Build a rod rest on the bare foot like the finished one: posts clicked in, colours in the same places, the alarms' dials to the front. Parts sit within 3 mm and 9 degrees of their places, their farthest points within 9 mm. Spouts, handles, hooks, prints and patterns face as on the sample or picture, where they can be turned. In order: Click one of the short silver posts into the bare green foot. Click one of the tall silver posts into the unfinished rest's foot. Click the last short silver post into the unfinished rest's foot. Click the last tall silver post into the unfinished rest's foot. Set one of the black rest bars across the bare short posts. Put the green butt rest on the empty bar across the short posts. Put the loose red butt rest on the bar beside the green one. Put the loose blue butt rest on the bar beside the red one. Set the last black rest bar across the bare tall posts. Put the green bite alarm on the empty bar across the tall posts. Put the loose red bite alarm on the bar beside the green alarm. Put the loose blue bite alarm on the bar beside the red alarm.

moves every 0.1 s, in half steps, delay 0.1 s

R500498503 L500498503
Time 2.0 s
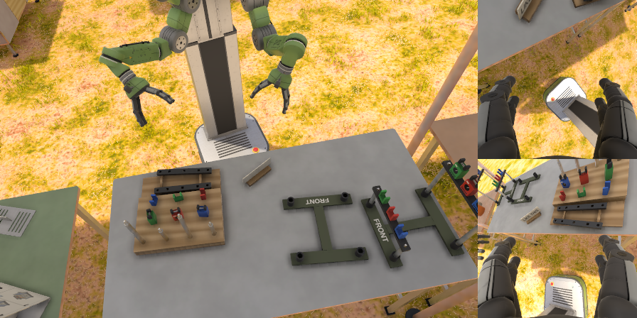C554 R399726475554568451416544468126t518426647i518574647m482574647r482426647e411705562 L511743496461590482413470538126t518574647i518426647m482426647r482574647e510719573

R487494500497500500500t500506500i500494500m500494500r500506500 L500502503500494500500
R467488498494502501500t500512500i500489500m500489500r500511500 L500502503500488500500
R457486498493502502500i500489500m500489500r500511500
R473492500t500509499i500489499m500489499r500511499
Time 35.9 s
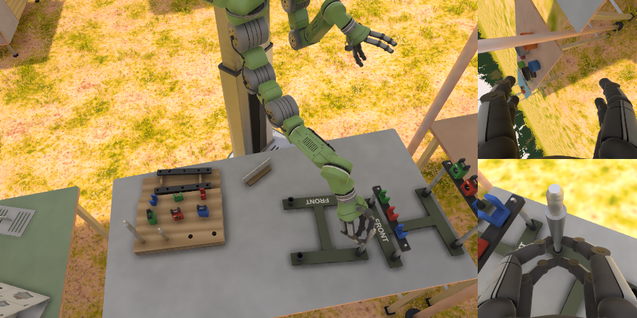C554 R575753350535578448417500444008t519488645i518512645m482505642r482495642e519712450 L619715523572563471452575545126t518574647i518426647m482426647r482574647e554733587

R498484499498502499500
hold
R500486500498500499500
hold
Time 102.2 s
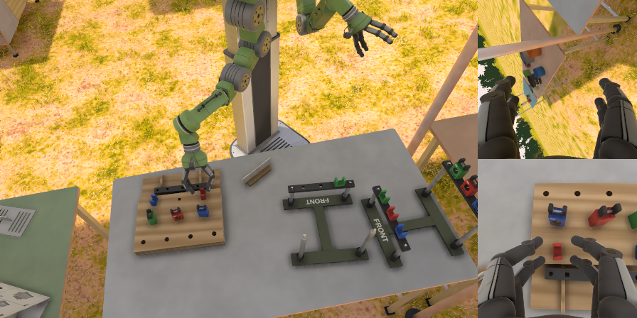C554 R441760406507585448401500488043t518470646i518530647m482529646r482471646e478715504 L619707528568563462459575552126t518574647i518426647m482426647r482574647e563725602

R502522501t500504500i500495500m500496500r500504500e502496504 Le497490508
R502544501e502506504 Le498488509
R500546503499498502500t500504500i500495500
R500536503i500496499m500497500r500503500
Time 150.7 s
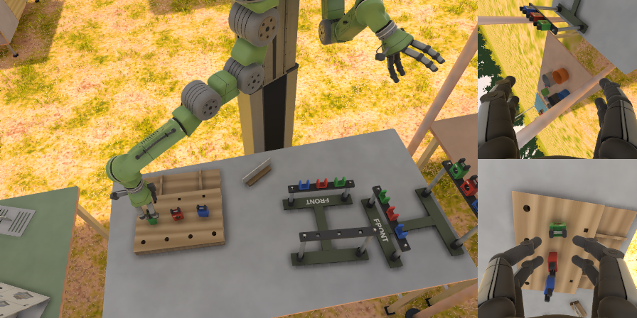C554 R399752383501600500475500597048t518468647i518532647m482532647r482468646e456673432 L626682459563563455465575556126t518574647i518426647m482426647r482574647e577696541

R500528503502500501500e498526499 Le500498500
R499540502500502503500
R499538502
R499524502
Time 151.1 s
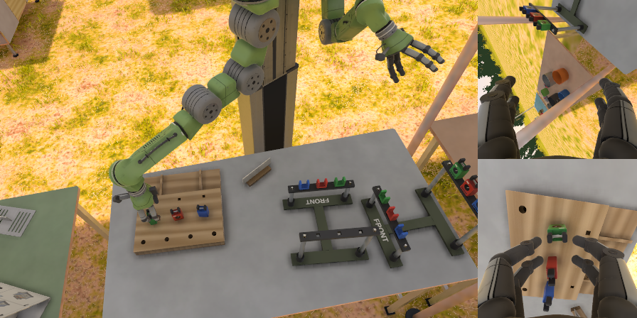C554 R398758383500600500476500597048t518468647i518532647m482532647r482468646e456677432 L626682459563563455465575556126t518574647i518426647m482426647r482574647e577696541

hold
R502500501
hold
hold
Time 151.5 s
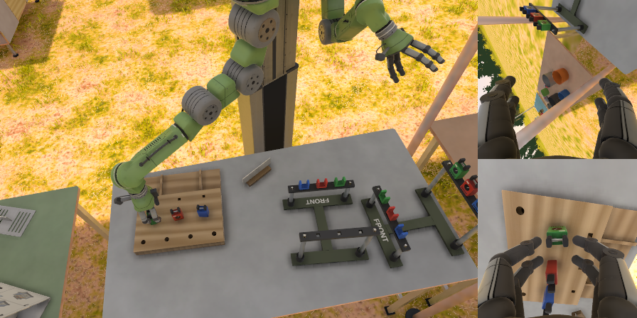C554 R398760383500600500476500597048t518468647i518532647m482532647r482468646e455678432 L626682459563563455465575556126t518574647i518426647m482426647r482574647e577696541

R503500502t500506500i500494500m500494500r500505500
R503504502t500511500i500489500m500489500r500511500
Rt500512500i500488500m500488500r500512500
Rt500501500i500498500m500498500r500501500
Rt501507497i500489496m500490496r500509497
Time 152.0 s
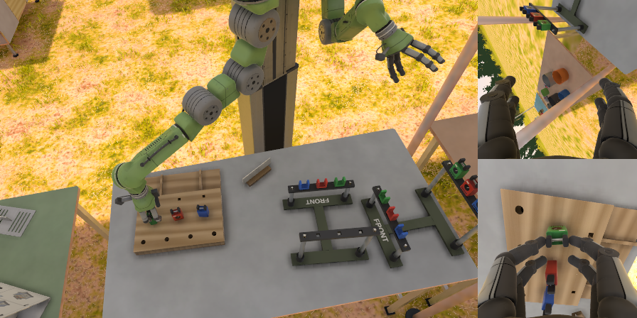C554 R398761383500600500476500597032t518476647i518524647m482524647r482476647e456679432 L626682459563563455465575556126t518574647i518426647m482426647r482574647e577696541

R503498502501500498500t501516493i500476490m500480491r500520491
Rt500525489i500466484m500469485r500532485
Rt500523490i500468485m500476488r500524488
Rt500525490i500466485m500485494r500515494
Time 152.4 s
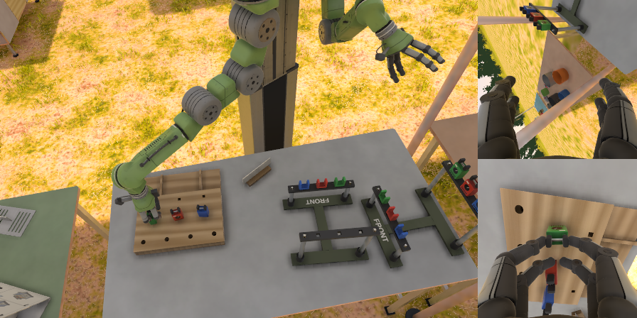C554 R399761383500600500476500597029t519478646i518523646m482506640r482493640e455678431 L626682459563563455465575556126t518574647i518426647m482426647r482574647e577696541

R500498503
hold
hold
R502472501
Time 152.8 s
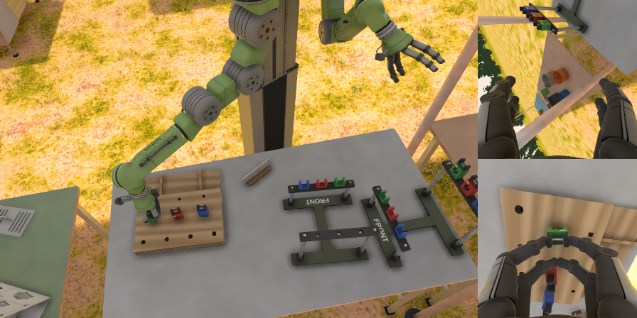C554 R399761383500600500476500597028t519479646i518523646m482505641r482494641e455678431 L626682459563563455465575556126t518574647i518426647m482426647r482574647e577696541

R504444501500498500500i500464483m500486492r500514492
R513428492499490502500
R528432486500480500500
R551436468500466500500
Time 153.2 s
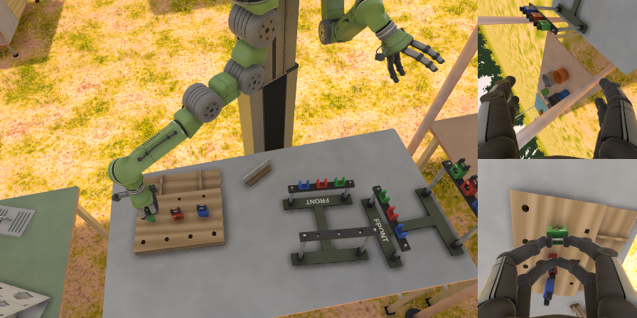C554 R399752383500600500473500596028t519479646i518523646m482505641r482494641e457675432 L626682459563563455465575556126t518574647i518426647m482426647r482574647e577696541

R569442454501454498500
R582448447501446498500
R586454445501440498500
R585460446501438498500
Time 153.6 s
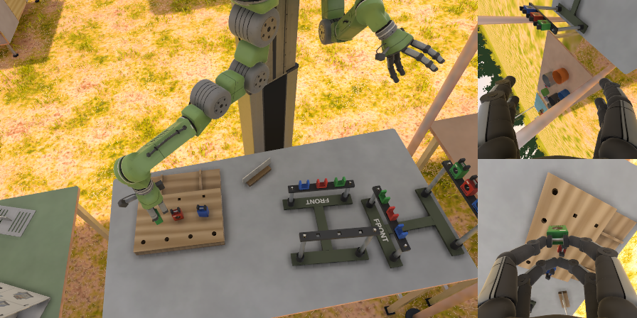C554 R413739374500600500445500584028t519479646i518523646m482505641r482494641e465671431 L626682459563563455465575556126t518574647i518426647m482426647r482574647e577696541

R584462448501436498500
R580468453501436498500i501464483
R578468456501436498500i501464483
R574470458500436497500i501464483
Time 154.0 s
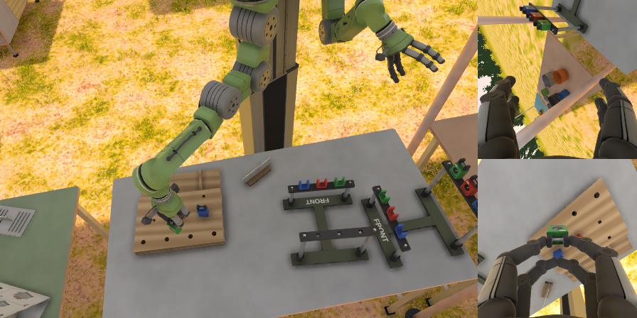C554 R430732362499600501413499550028t519479646i518523646m482505641r482494641e472669427 L626682459563563455465575556126t518574647i518426647m482426647r482574647e577696541

R573470459500436497500i501464483
R572472461501436498500i502464483
R570472463500436500500i502464483
R570476467500438500500i502464483
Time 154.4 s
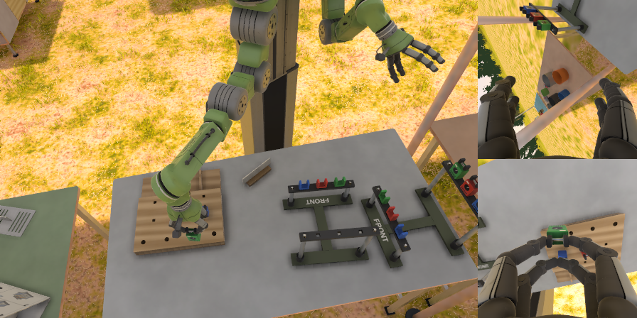C554 R446726353500600502400499505028t519479646i518523646m482505641r482494641e478667422 L626682459563563455465575556126t518574647i518426647m482426647r482574647e577696541

R568474469501438498500i502464483
R570474470501436498500i502464483
R569476471498436499500i502464483
R568476473498436499500i502464483
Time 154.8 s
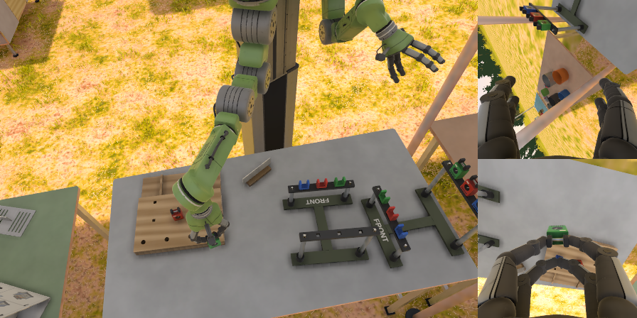C554 R460721345499600502409500459028t519479646i518523646m482505641r482494641e484665418 L626682459563563455465575556126t518574647i518426647m482426647r482574647e577696541

R568476476500438500500i502464483
R570476477500436500500i502464483
R570478480501436498500i502464483
R572476481500436497500i502464483
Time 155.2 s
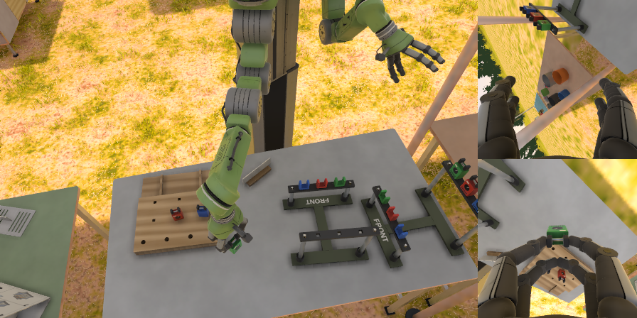C554 R475717339498600501437500422028t519479646i518523646m482505641r482494641e490663414 L626682459563563455465575556126t518574647i518426647m482426647r482574647e577696541

R570476483498438499500i502464483
R572478484498438499500i503464483
R572478487500436500500i503464483
R574480491501436498500i503464483
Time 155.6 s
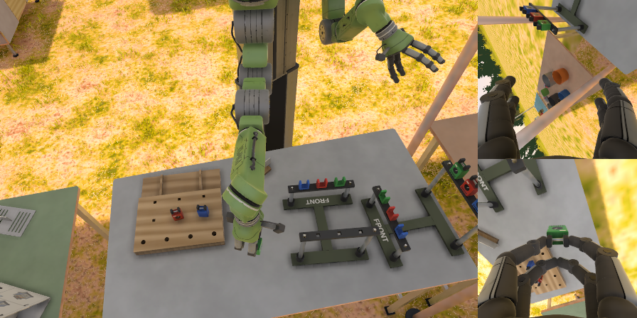C554 R490712335498600500479500402028t519479646i518523646m482505641r482494641e496662411 L626682459563563455465575556126t518574647i518426647m482426647r482574647e577696542

R576480492500436497500i503464483
R579480494498436499500i503464483
R581480498498436499500t499523491i503464483
R582482501501436498500i503464483
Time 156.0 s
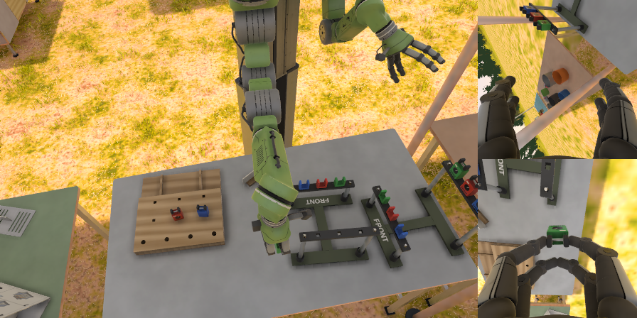C554 R506709332499600500527500404028t519479646i518523646m482505641r482494641e503660408 L626682458563563455465575556126t518574647i518426647m482426647r482574647e577696542

R585484503501436498500i503464483
R588486506500436500500t500524490i503465483
R590486510498438499500i503465483
R595488513500438497500i503465483
